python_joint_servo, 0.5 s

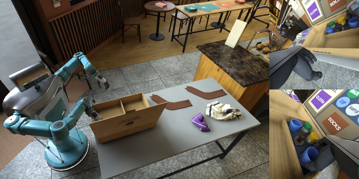R joints 107 -1 -103 98 55 -99 122, 512 33 74, 9 -3 -100, 92 -37 9, 47, tips 15 16 124, 21 78 125, 4 76 125. L joints 136 98 -110 143 72 -74 46, 409 347 158, 0 0 -100, -100 3 0, 40, tips 15 -19 124, 21 -74 125, 4 -74 125. Torso joints 196. Base. Camera 985 -565 1162, -21 68 -70, 96 28 -2
right.servo_j([1.862, -0.014, -1.801, 1.714, 0.963, -1.726, 2.132])
right.gripper.move(0.047)
right.move_thumb(0.015, 0.016, 0.124)
right.move_index(0.021, 0.078, 0.125)
right.move_middle(0.004, 0.076, 0.125)
left.servo_j([2.375, 1.707, -1.919, 2.489, 1.249, -1.297, 0.795])
left.gripper.move(0.040)
left.move_thumb(0.015, -0.019, 0.124)
left.move_index(0.021, -0.074, 0.125)
left.move_middle(0.004, -0.074, 0.125)
torso.move(0.196)
base.move(0.000, 0.000, 0.000)

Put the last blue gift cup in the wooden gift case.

right.servo_j([1.850, -0.016, -1.811, 1.711, 0.951, -1.721, 2.138])
right.gripper.move(0.032)
right.move_thumb(0.015, 0.024, 0.123)
right.move_index(0.021, 0.072, 0.124)
right.move_middle(0.004, 0.074, 0.124)
left.move_thumb(0.015, -0.018, 0.124)
left.move_index(0.021, -0.073, 0.125)
